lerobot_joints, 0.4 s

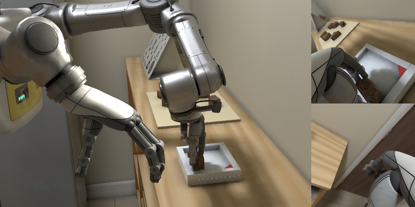R joints 13 137 -34 135 80 -18 52, 473 -481 1090, 0 0 -100, 100 0 0, 104, tips 9 -10 133, 25 112 135, 7 113 135, -11 113 131. L joints 100 14 -101 72 -86 100 -22, 562 -24 916, 0 0 -100, -9 -100 0, 48, tips 13 -17 134, 25 -82 135, 7 -82 135, -11 -46 60. Torso joints 709. Base. Camera 654 -1204 1427, -15 94 -30, 99 14 -6
{"right_j1.pos": 13.1, "right_j2.pos": 136.5, "right_j3.pos": -33.8, "right_j4.pos": 135.3, "right_j5.pos": 80.2, "right_j6.pos": -18.5, "right_j7.pos": 52.3, "right_grip.pos": 100, "right_thumb_x.pos": 8.8, "right_thumb_y.pos": -10.0, "right_thumb_z.pos": 133.1, "right_index_x.pos": 24.9, "right_index_y.pos": 112.2, "right_index_z.pos": 134.9, "right_middle_x.pos": 6.5, "right_middle_y.pos": 112.7, "right_middle_z.pos": 135.3, "right_ring_x.pos": -11.4, "right_ring_y.pos": 113.1, "right_ring_z.pos": 131.3, "left_j1.pos": 99.7, "left_j2.pos": 14.3, "left_j3.pos": -101.0, "left_j4.pos": 71.7, "left_j5.pos": -85.8, "left_j6.pos": 99.9, "left_j7.pos": -21.8, "left_grip.pos": 46, "left_thumb_x.pos": 13.1, "left_thumb_y.pos": -17.4, "left_thumb_z.pos": 134.1, "left_index_x.pos": 25.4, "left_index_y.pos": -81.6, "left_index_z.pos": 135.4, "left_middle_x.pos": 6.9, "left_middle_y.pos": -81.7, "left_middle_z.pos": 135.2, "left_ring_x.pos": -10.8, "left_ring_y.pos": -46.4, "left_ring_z.pos": 60.0, "t1.pos": 709.1, "forward.pos": 0.0, "left.pos": 0.0, "turn_left.pos": 0.0}

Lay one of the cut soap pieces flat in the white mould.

{"right_j1.pos": 13.2, "right_j2.pos": 136.5, "right_j3.pos": -33.8, "right_j4.pos": 135.3, "right_j5.pos": 80.2, "right_j6.pos": -18.5, "right_j7.pos": 52.3, "right_grip.pos": 100, "right_thumb_x.pos": 8.8, "right_thumb_y.pos": -9.9, "right_thumb_z.pos": 133.1, "right_index_x.pos": 24.9, "right_index_y.pos": 112.2, "right_index_z.pos": 134.9, "right_middle_x.pos": 6.5, "right_middle_y.pos": 112.7, "right_middle_z.pos": 135.4, "right_ring_x.pos": -11.4, "right_ring_y.pos": 113.1, "right_ring_z.pos": 131.4, "left_j1.pos": 98.4, "left_j2.pos": 13.2, "left_j3.pos": -101.6, "left_j4.pos": 70.7, "left_j5.pos": -86.5, "left_j6.pos": 98.9, "left_j7.pos": -21.4, "left_grip.pos": 32, "left_thumb_x.pos": 13.1, "left_thumb_y.pos": -35.4, "left_thumb_z.pos": 131.1, "left_index_x.pos": 24.6, "left_index_y.pos": -72.1, "left_index_z.pos": 133.4, "left_middle_x.pos": 6.8, "left_middle_y.pos": -72.3, "left_middle_z.pos": 132.4, "left_ring_x.pos": -10.8, "left_ring_y.pos": -46.3, "left_ring_z.pos": 60.3, "t1.pos": 709.2, "forward.pos": -0.1, "left.pos": 0.2, "turn_left.pos": 0.0}
